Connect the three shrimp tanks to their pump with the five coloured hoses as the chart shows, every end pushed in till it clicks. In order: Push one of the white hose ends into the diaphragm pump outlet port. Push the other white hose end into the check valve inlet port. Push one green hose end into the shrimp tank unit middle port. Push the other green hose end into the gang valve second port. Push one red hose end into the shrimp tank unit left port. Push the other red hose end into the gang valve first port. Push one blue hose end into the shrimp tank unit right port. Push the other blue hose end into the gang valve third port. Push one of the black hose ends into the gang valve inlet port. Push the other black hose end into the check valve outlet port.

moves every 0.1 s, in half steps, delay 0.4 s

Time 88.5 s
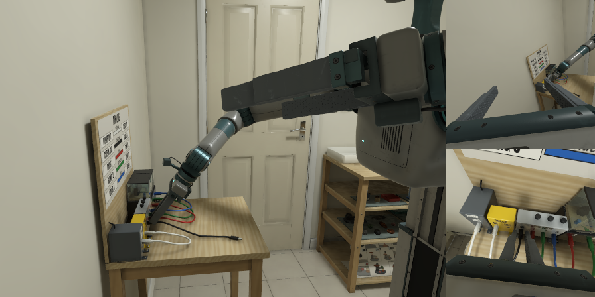C513 R435618483440580492487500599022e518533555 L507507345422523559562516576128e585571292

R557492484499420499500e515434527
R550496486500428500500
R541496488500440500500
R537496492500448500500
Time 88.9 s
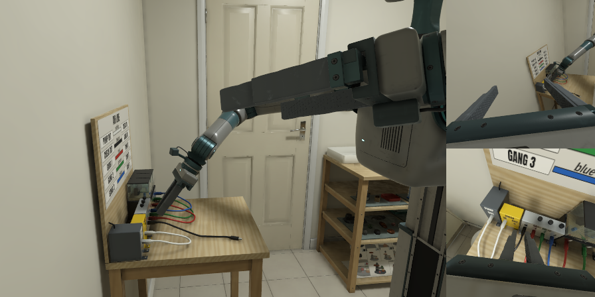C513 R442610482444580478462500593022e523524564 L507507345422523559562516576128e585571292

R537498492500452500500
R537500492500452500500e507514504
R538500491500450500500e514542509
R543500493499446499500e517558509
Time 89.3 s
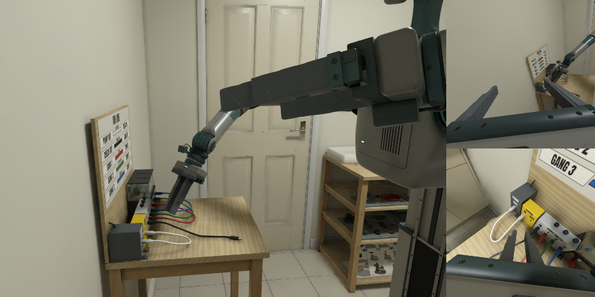C513 R452609480462580455424500564022e525512568 L506508345422523559562516576128e585571292

R553502491499434499500e511562503
R560500490499424499500e496548490
R565502490500416500500
R567504492499414501500
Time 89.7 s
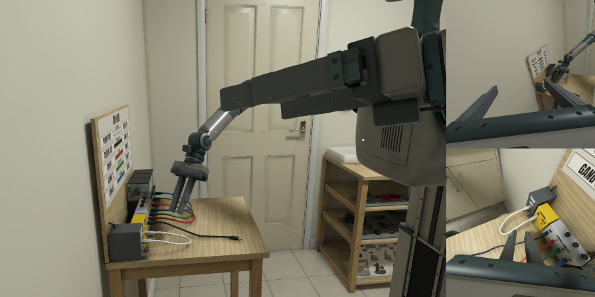C513 R457609479474581447410499543022e526514569 L507507345422523559562516576128e585571292

R567506495499414501500
R565510499500414500500
R564510500500414500500
R562512502500414500500
